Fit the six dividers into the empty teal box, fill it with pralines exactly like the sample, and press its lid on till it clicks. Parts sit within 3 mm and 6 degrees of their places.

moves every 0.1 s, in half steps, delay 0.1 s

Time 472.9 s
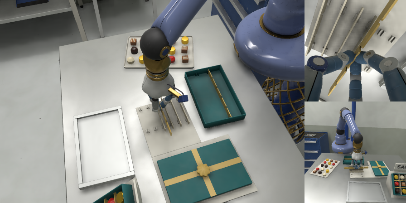C554 R500674370500600499404500472000t500491646i505504646m494504646e556570414

R600498539502504500500
R602500541502504498500
R594500538500504498500
R580500532
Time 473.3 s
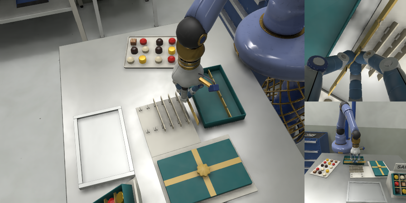C554 R521674379499600500403499474000t500491646i505504646m494504646e568557419

R562502524502502498500
R542508514502502498500
R522510508
R508506504
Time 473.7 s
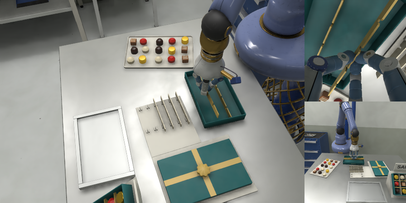C554 R535674384499600500403499476000t500491646i505504646m494504646e576552423

R502500502500500498500
hold
hold
R500502502506502496500
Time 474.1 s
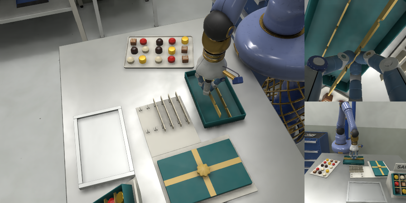C554 R536675385500600500403500476000t500491646i505504646m494504646e576552423

R500504504514504496500
R498504502514502498500
R500506498510500502500
R502508494
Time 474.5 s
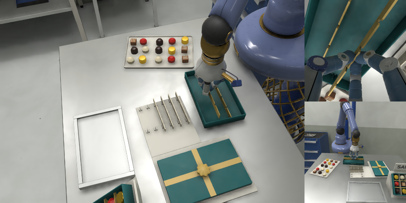C554 R536676385502600507403503478000t500491646i505504646m494504646e575553420

R502508490
R500510494496500498500
R500516500492500498500
R500522504490500498500
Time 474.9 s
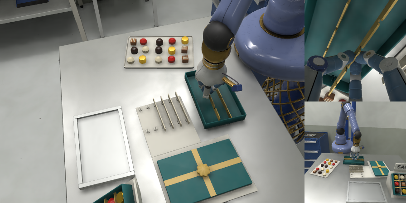C554 R536678384502600508403503478000t500491646i505504646m494504646e574555418

R500524504490500498500
R500520504
R500514502
R500508500498500500500
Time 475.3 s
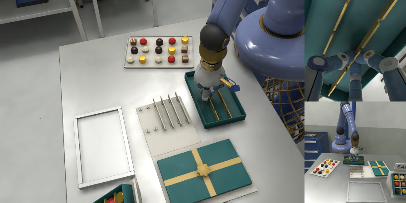C554 R536683384503600502403503477000t500491646i506504646m494504646e571556419

hold
hold
hold
Rt500506497i493495495m508495495
Rt500501500i499500500m501500500
